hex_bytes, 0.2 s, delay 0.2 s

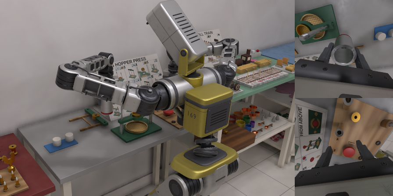R 161 735 1693, 0 100 0, 93 0 -37, 68. L -172 679 1423, 0 100 0, -97 0 -22, 57. Base. Camera 854, 1 42 91, 100 -3 0

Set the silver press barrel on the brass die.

8008008008008008006257C468C8117F37E795C937800800800
